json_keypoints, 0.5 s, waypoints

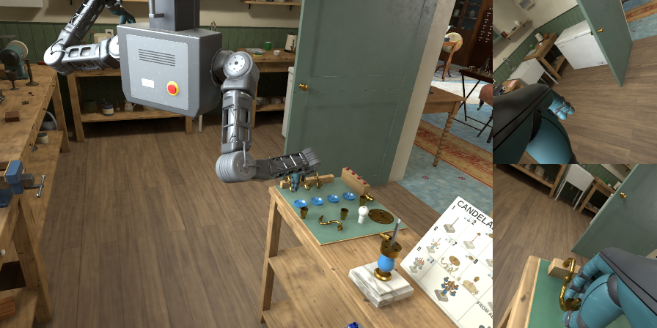R 270 -423 64, 4 4 -100, 91 41 5, 14, tips 15 31 124, 24 60 126, 6 60 125, -10 40 59. L 325 501 572, 0 0 -100, -100 0 0, 96, tips 15 12 123, 21 -106 124, 4 -106 125, -13 -107 122. Base. Camera -1062 -793 861, 81 37 -46, 44 -89 6
{"right": {"points": [265.7, -427.7, 183.8, 255.0, -429.9, 63.1, 285.9, -416.0, 64.9], "thumb": [14.9, 31.1, 124.3], "index": [24.0, 60.3, 125.7], "middle": [6.3, 59.7, 125.4], "ring": [-9.7, 40.5, 59.1]}, "left": {"points": [324.9, 500.9, 691.7, 266.9, 501.0, 571.7, 382.9, 501.0, 571.6], "thumb": [15.0, 12.0, 123.1], "index": [21.1, -105.7, 124.2], "middle": [4.0, -106.2, 125.3], "ring": [-12.6, -106.9, 121.5]}, "base": [0.0, 0.0, 0.000]}

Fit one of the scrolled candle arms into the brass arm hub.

{"right": {"points": [266.9, -427.1, 197.0, 261.5, -426.6, 76.7, 279.7, -418.4, 77.6], "thumb": [17.0, 48.3, 119.2], "index": [21.9, 51.4, 122.7], "middle": [6.3, 51.7, 122.3], "ring": [-9.7, 41.5, 57.1]}, "left": {"points": [324.9, 501.0, 691.9, 266.8, 501.2, 572.0, 382.8, 501.1, 571.9]}, "base": [0.0, -0.1, 0.000]}
